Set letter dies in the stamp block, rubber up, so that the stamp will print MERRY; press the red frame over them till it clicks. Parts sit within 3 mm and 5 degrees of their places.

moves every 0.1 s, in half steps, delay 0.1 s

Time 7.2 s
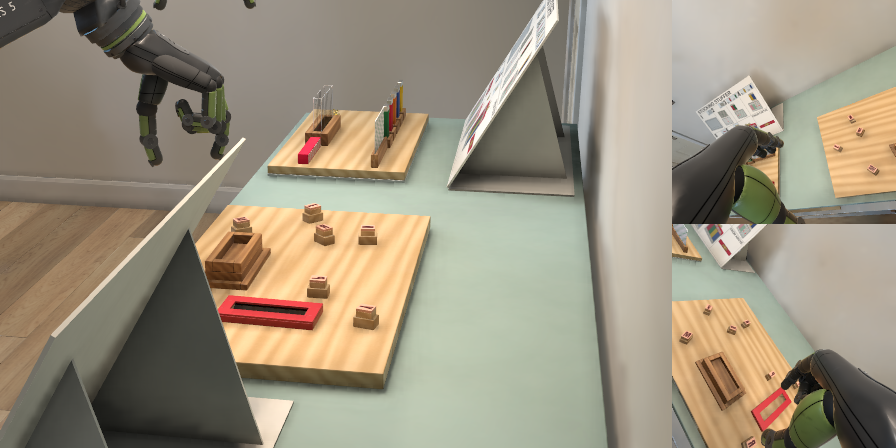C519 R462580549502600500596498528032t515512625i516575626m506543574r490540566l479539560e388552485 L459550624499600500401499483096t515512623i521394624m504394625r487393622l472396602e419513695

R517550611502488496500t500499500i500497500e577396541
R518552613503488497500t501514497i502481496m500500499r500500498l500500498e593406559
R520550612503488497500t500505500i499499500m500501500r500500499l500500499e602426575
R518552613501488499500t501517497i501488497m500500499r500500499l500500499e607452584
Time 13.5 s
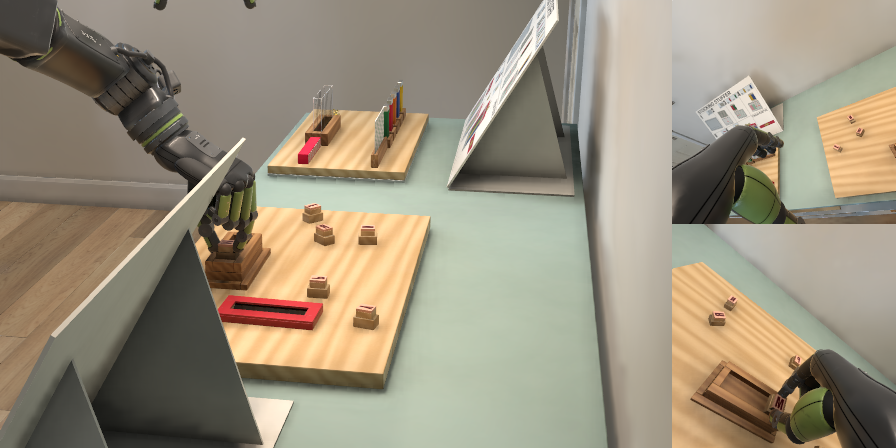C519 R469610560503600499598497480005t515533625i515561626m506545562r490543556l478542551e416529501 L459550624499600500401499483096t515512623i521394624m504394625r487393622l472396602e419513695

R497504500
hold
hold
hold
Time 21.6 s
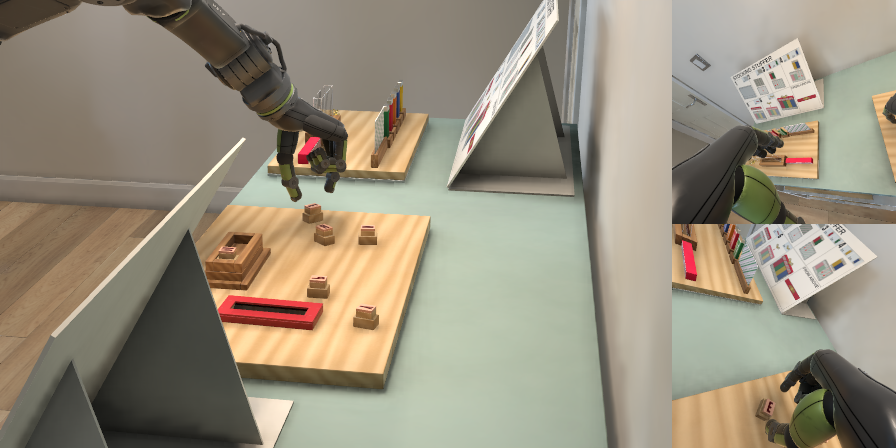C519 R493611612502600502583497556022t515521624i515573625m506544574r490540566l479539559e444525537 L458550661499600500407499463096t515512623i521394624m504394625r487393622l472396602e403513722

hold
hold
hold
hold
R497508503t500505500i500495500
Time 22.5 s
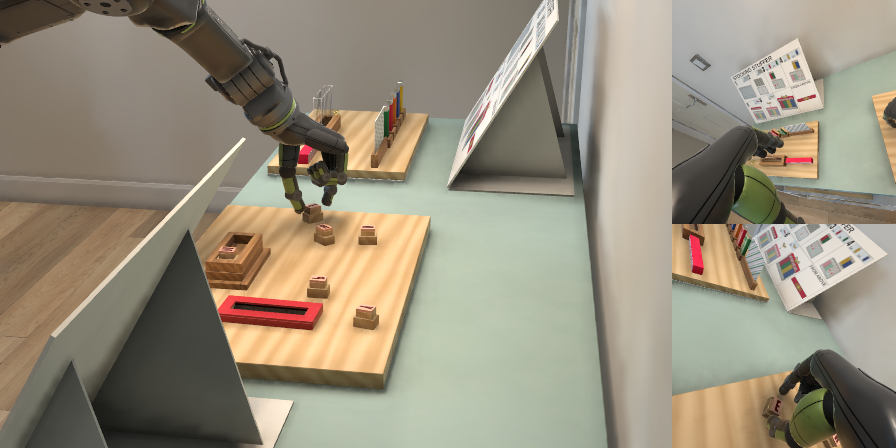C519 R493616613502600502582497557015t515526624i516568626m506544574r490540566l479539559e445527538 L458550661499600500407499463096t515512623i521394624m504394625r487393622l472396602e403513722

Rt500504500i500495500
Rt500504500i500495500
Rt499504500i500494500
Rt499504500i500494500
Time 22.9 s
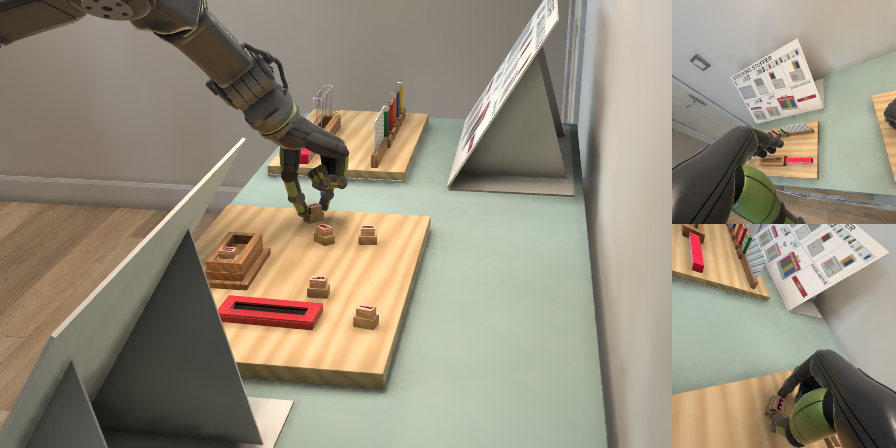C519 R493617613503600502582497557008t516530624i516562626m506544574r490540566l479539559e446528538 L457550661499600500407499463096t515512623i521394624m504394625r487393622l472396602e403513722

R497494500t500502499i500497499
R497476500500494500500t501506498i501494497m500500499r500500499l500501499
R497456500500486500500t502511497i502490496m500500497r500500497l501500497
R494454500499478499500t502512497i502489497l501501497
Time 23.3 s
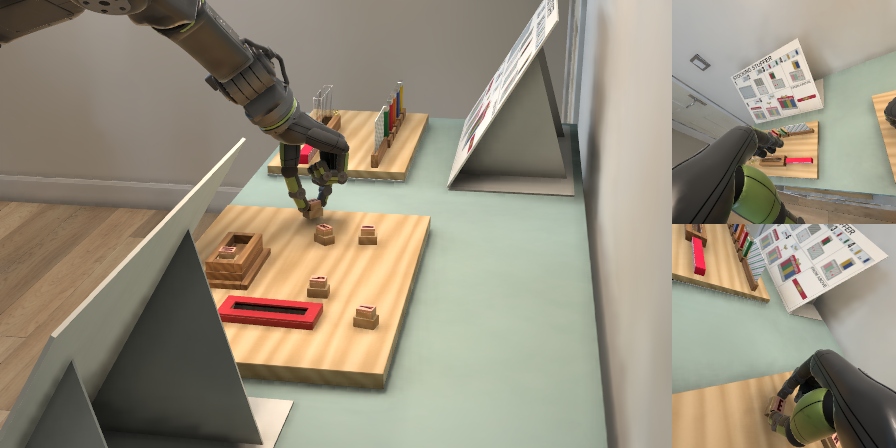C519 R493614613503600503580496560006t515531624i516560625m506544574r490540565l478539559e445527538 L458550661499600500407499463096t515512623i521394624m504394625r487393622l472396602e403513722

R492466497497472500500t501512497m500500497r500500497
R493474493499470501500m500500497r500500497l501501498e487446522
R498474491500472500500m500500497l500500498e486470505
R498474491500472500500i501489496m500500497r500500497l500500498e486512472
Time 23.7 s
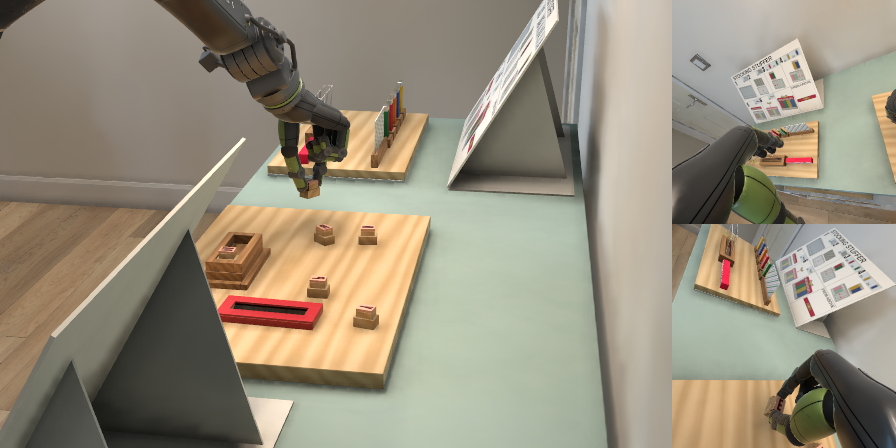C519 R492607611502600502567497574005t515532624i516560626m507544570r490540561l479540555e442516540 L457550661499600500407499463096t515512623i521394624m504394625r487393622l472396602e403513722

R491478487500468500500
R483482475500458500500m500500497r500501497l500501498
R478488461499450501500
R475490455499444501500
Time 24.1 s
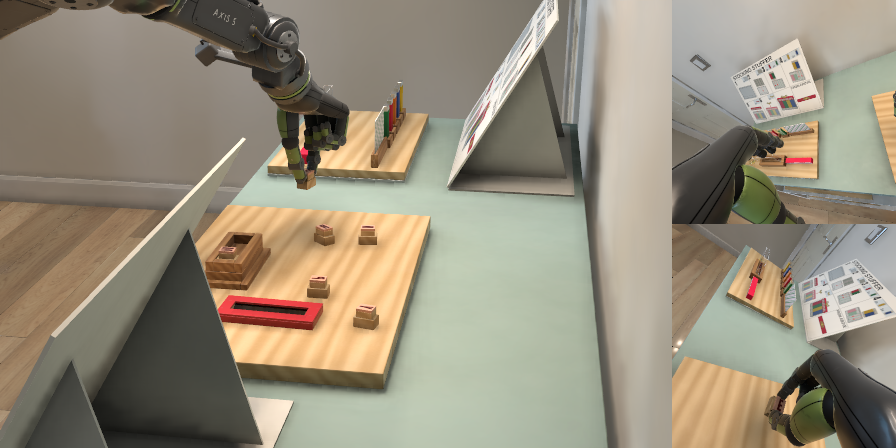C519 R490603607501600503545497589005t515531624i516559625m507544566r490540558l479540553e438525530 L458550661499600500407499463096t515512623i521394624m504394625r487393622l472396602e403513722

R470494449500434500500m500500497r500501498l500501498
R465496440500422500500
R463498431500414500500
R463500429499410501500m500501499r499502499
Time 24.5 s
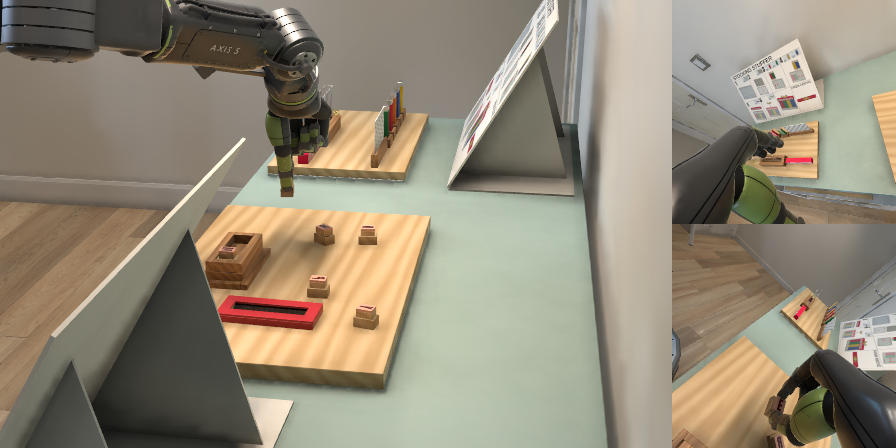C519 R484601595500600504496496600005t515531624i516559625m507544563r490541556l478542551e434537522 L457550661500600499407499463096t515512623i521394624m504394625r487393622l472396602e403513722

R463500429497410500500e518490517
R461498430497410500500e519478521
R461498430497410500500
R464498430496412501500
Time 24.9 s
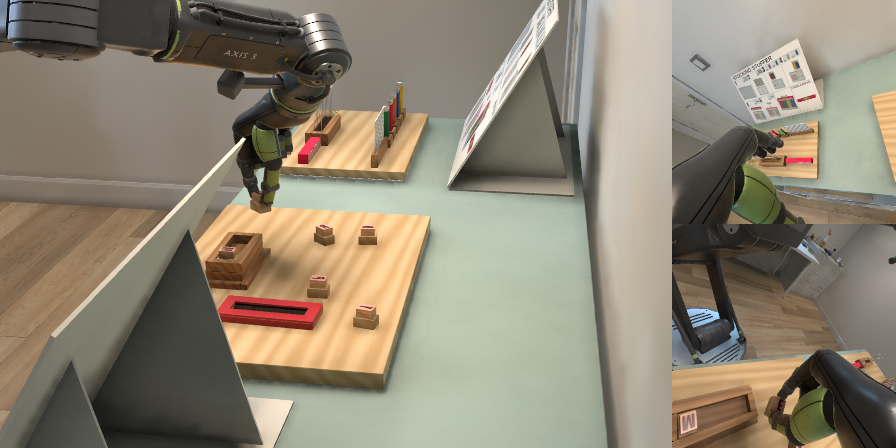C519 R477601580498600504436496577006t515531624i516559625m507545563r490543556l478542551e435537524 L458550661499600500407499463096t515512623i521394624m504394625r487393622l472396602e403513722

R467502433496418501500e512482516
R470506443496428501500e508476515
R477512459496446501500e506478513
R484518474497466500500e507486510
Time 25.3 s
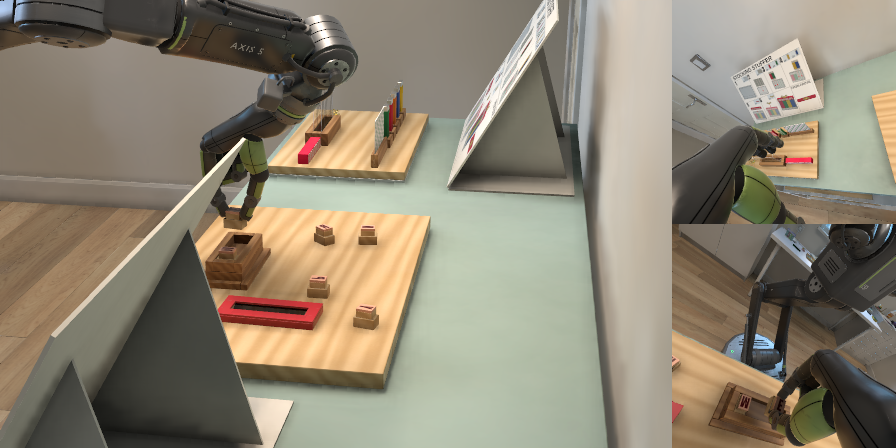C519 R470603567497600503405496531006t515531624i516559625m507545563r490543556l478542551e437534526 L458550661499600500407499463096t515512623i521394624m504394625r487393622l472396602e403513722

R492514485497484500500e505496506
R496506493497494500500
R497500500
hold
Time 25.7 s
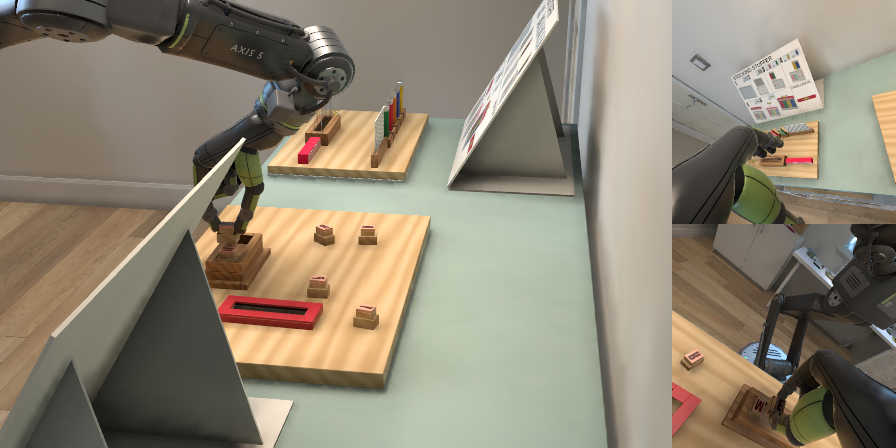C519 R469605564496600501402496520006t515531624i516559625m507545563r490543556l478542551e437532527 L458550661499600500407499463096t515512623i521394624m504394625r487393622l472396602e403513722

hold
hold
R499498501
R501500501499504499500
R503502500500506500500
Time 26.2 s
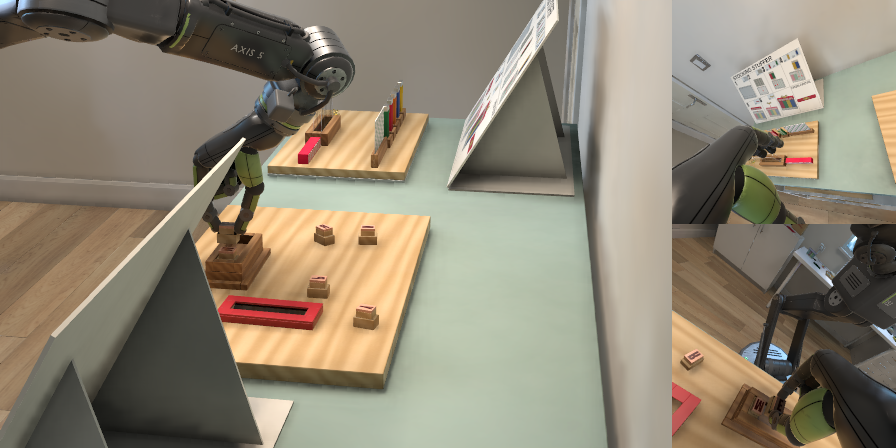C519 R469606564496600501402496520006t515531624i516559625m507545563r490543556l478542551e437532527 L457550661499600500407499463096t515512623i521394624m504394625r487393622l472396602e403513722

R500506500500504500500
R499508501
R499508501
R499508501
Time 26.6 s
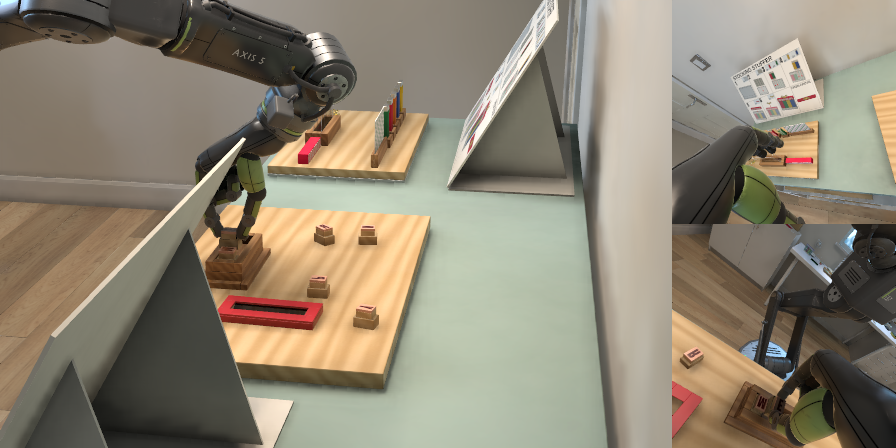C519 R470607564496600501403496523006t515531624i516559625m507545563r490543556l478542551e438533527 L458550661499600500407499463096t515512623i521394624m504394625r487393622l472396602e403513722

R497508500
R497508500
R497506500
R497506500
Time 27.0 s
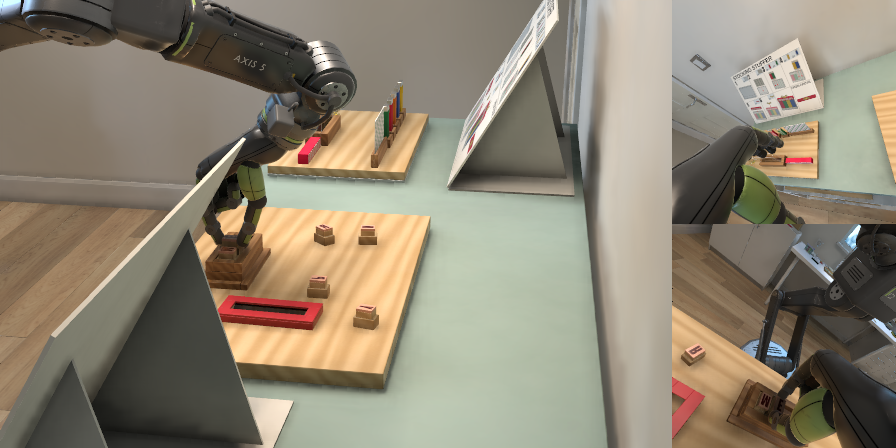C519 R470610564496600501403496523006t515531624i516559625m507545563r490543556l478542551e439534528 L458550661499600500407499463096t515512623i521394624m504394625r487393622l472396602e403513722

R497506500
R497504500
hold
hold
R497500503t501507498i501494498
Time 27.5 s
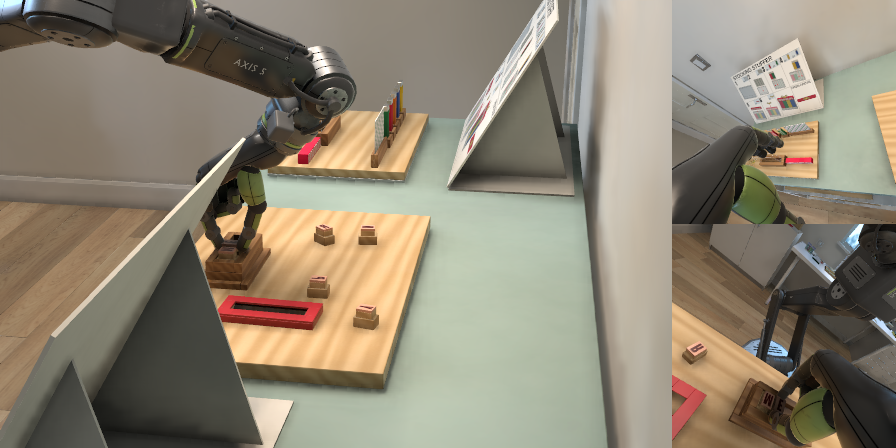C519 R470611564497600501403496523006t515532624i516559625m507545563r490543556l478542551e439534528 L457550661499600500407499463096t515512623i521394624m504394625r487393622l472396602e403513722

R497500503497500500500t500501500i500499500
Rt500498500i500502500
R497498500501500501500t500496500i500503500
R497498500503500500500t500492500i500508499m500500502r500499501l500499501
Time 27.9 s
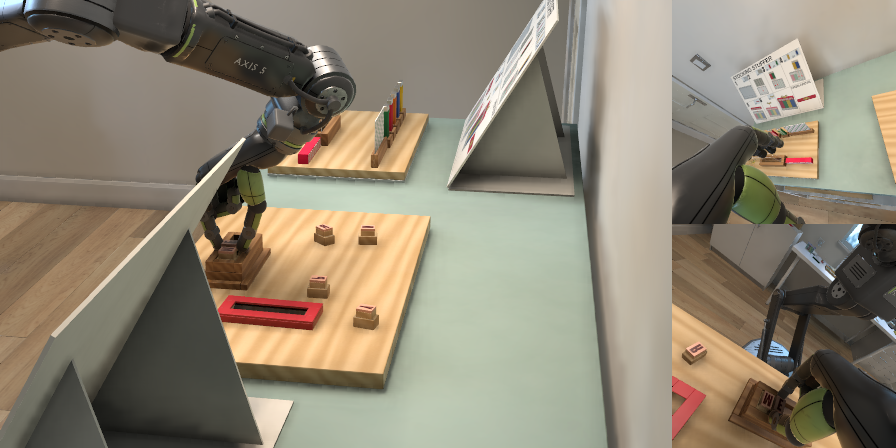C519 R470611564497600500403497523007t515531624i515561626m507545563r490543556l478542551e439534528 L457550661499600500407499463096t515512623i521394624m504394625r487393622l472396602e403513722

R499494501t500487500i500512499m500501504r500499502
R501472504504504499500t500487500i500509500m500499505r500498506l501498505
R508450512509510498500t500495500m499500506r500499504l501499504
R535456539512530495500t500501500m499499505l501498504
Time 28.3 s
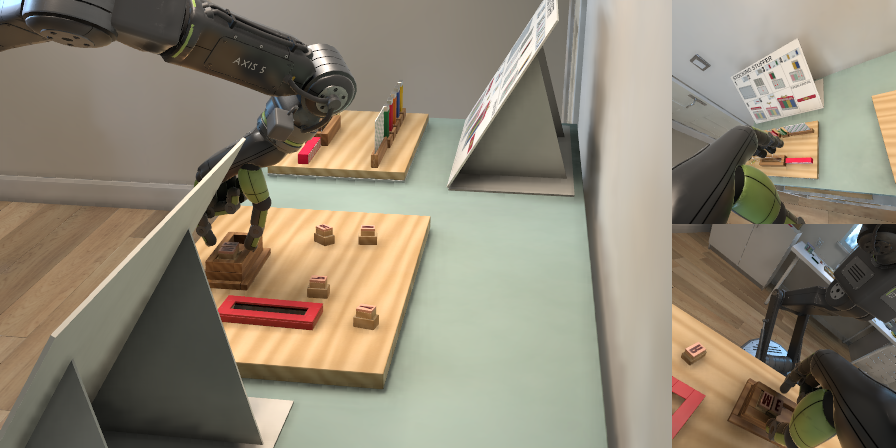C519 R470608565497600503403496525026t515518624i515573625m507545567r490541560l478540554e437533527 L458550661499600500407499463096t515512623i521394624m504394625r487393622l472396602e403513722

R564478566516550494500t500503500m500499505r501498503l500499504
R583496584519560491500m500500502r500498503
R585506588516560488500m500500502r500499503l500501503
R576510582510556491500
